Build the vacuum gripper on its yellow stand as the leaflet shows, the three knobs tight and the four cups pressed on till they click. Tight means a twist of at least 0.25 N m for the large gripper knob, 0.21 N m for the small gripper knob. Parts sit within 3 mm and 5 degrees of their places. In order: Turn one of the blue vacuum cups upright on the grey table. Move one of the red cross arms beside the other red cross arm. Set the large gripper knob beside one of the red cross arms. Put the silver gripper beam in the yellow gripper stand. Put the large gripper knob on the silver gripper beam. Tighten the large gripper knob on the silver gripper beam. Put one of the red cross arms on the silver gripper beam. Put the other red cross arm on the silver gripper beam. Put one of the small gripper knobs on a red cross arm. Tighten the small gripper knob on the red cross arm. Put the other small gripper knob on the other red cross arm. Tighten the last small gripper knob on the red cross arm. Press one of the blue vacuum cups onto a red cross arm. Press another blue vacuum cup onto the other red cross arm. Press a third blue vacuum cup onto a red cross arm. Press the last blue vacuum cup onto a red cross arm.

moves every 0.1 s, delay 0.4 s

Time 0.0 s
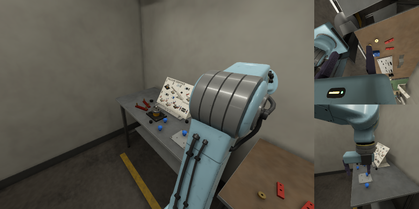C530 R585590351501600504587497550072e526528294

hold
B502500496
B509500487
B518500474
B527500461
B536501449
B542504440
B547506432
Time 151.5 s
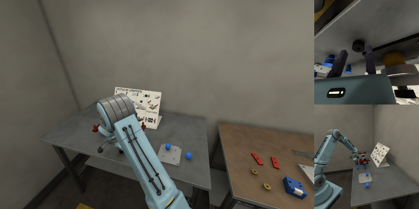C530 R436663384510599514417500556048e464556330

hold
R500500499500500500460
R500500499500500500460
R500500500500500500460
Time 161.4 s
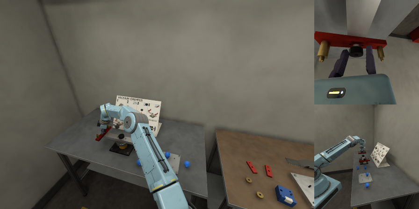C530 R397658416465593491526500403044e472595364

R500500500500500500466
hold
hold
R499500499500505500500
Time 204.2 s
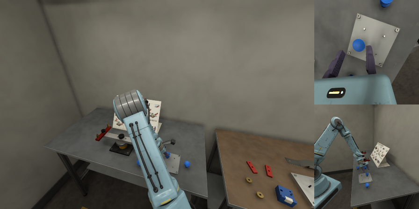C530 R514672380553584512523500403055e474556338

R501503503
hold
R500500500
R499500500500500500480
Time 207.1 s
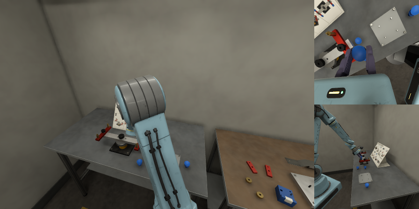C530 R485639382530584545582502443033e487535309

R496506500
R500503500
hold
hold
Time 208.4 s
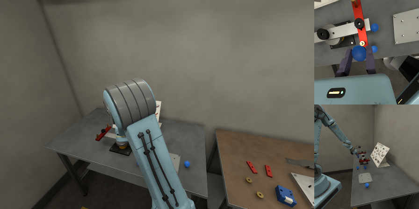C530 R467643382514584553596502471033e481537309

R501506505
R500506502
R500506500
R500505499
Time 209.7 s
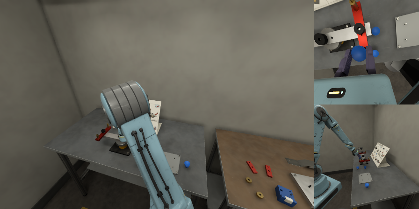C530 R468648386513584553596503471034e477540313

hold
hold
hold
hold
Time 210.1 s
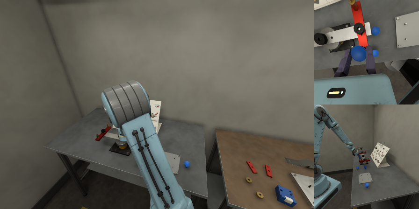C530 R468648386513584553596503471035e478540313

R500503500
R500505500
R500508501
R500511501
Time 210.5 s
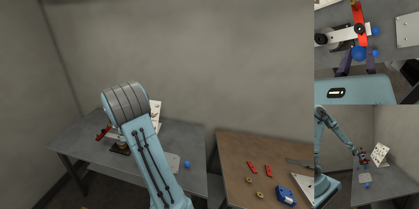C530 R468647386513584553596503471034e478540313

R500512501
R500512501
R500509501
R500505501
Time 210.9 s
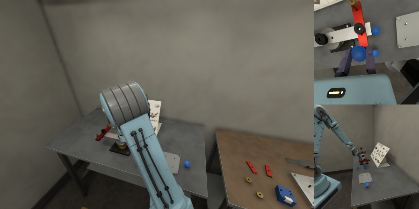C530 R468648387513584553596504471034e477540314

R500502500
R500497500
R500496500
R500495501
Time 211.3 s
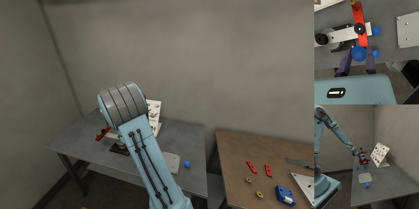C530 R468648387512583554596505471034e476540313

hold
hold
R500498501
R500499501500500499516
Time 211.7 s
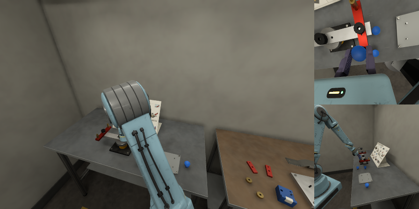C530 R468648386513584553596504471034e478540313

R500500501
hold
hold
hold
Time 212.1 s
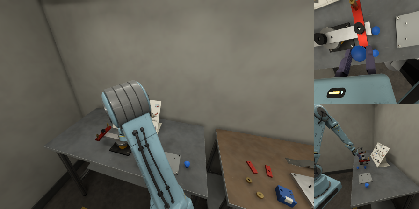C530 R468648386513584552596503471034e478540314

hold
R500499500
R501496499
R502488498
R503481495
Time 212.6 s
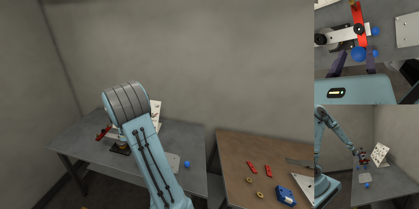C530 R469648386514584552596502471050e478540314

R505478486
R505480476500500499505
R506495467
R506514465500500499500
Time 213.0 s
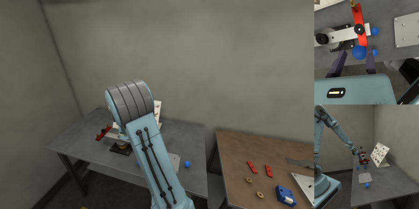C530 R469644386514584552596502471050e480538313

R505527472
R503533482500500499500
R503536490
R502535497500500499500
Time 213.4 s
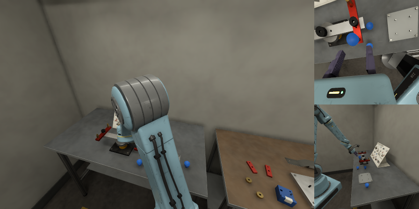C530 R472639374514584553596502471055e488533304

R502535500e481519532
R501534502
R501530503
R500521502499500501500
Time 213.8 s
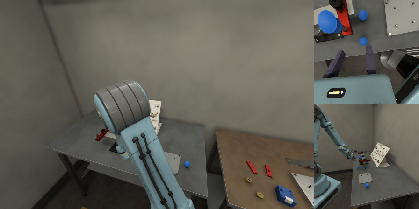C530 R473654367516584553596500471055e478537306

R500513501
R500506501
hold
hold
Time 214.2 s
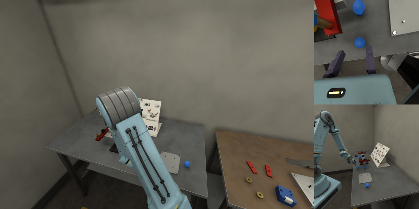C530 R474668368516584552596500471055e471546320

hold
hold
hold
hold
R500506502
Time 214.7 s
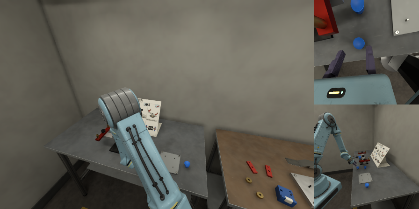C530 R473670368516584552596500471055e470548323

R501513505
R501520509
R501524510
R499522509
R499516507
R498509504
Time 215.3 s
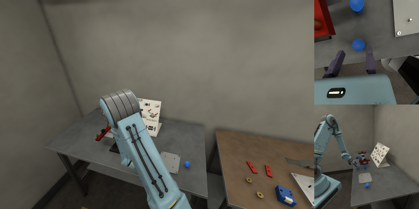C530 R474674370516584552596500471055e469551326

R498503503
hold
hold
R500500500500500500480
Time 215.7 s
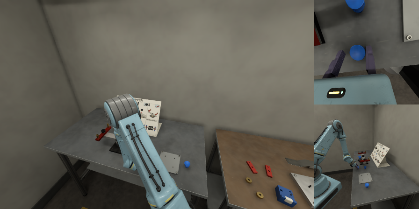C530 R474682374516584552596500471055e467559336

hold
hold
hold
hold
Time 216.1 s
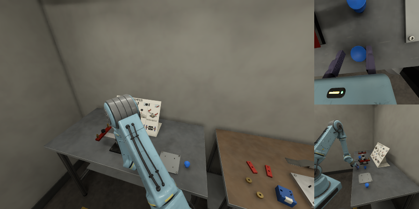C530 R473683374516584552596500471055e466560336

hold
R500495498
R499490496
R498487495
R498488496
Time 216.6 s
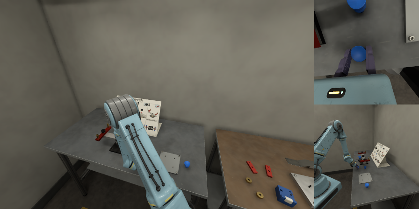C530 R473683374516584552596500471035e466560336

R499493498
hold
R500500500
hold
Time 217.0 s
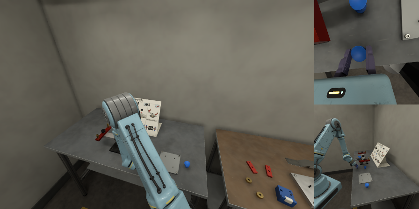C530 R472678372516584552596500471035e467556333

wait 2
R499495498
R497488496501499500500
R492478494501495500500
R486469493501490500500
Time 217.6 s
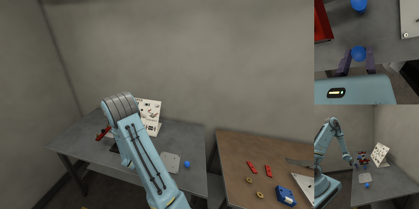C530 R472677372516584552596500471035e467555331

R476463497503483501500
R467461502504477501500
R460462509504474501500
R456466515503474501500
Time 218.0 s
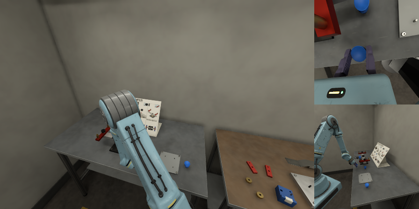C530 R471672370514584553597500474035e469550325

R453470521503475500500
R452473525503476499500
R452477527503478499500
R452480529502479499500
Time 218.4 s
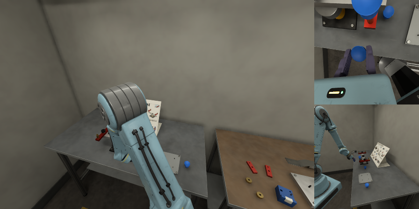C530 R457655371495581559600502506035e476540313

R453484531500480498500
R454486532499481498500
R453488534498481498500
R455490535496481498500
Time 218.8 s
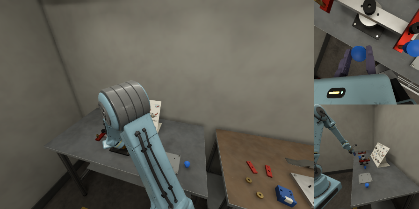C530 R436643381475578557591500541035e477539311

R457494533495482499500
R461498530495483499500e490529536
R472507522496487499500
R482513516497491500500
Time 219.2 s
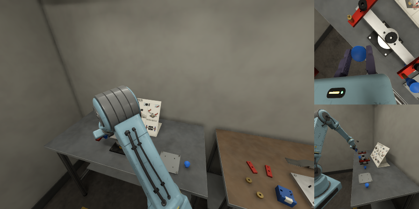C530 R416636395462580547575497566035e469546318

R491517507
R497517503
R499512500
R500507500500500500500
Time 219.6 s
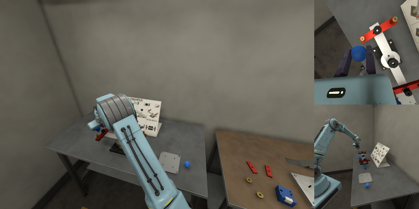C530 R400636408455584531556500583035e464558332

hold
hold
hold
hold
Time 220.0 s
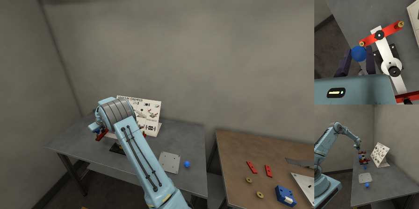C530 R397642410453584528553502585035e462563336

hold
R498500501
R495501502
R491503503501500500500
R490504504
R493505503
R497506502
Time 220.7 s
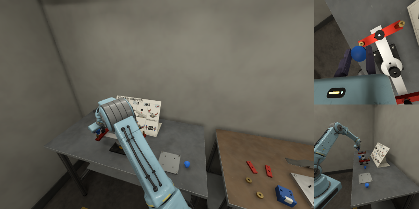C530 R397643410453584528553501585035e462563337

R499506500
R499507500
R500505500
R500504500
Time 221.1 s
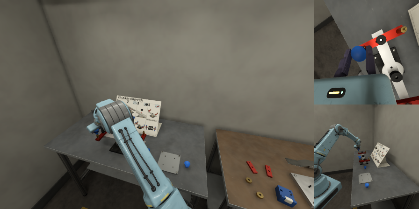C530 R393644411453584528553501585035e459566337

hold
hold
hold
R500501500500500500490
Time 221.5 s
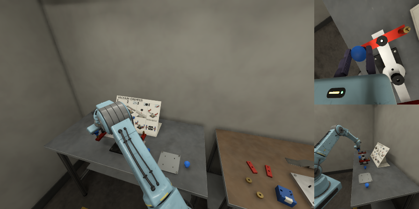C530 R393647412453584528553501585035e459568338

R500501500500500500490
R500501500500500500490
hold
hold
hold
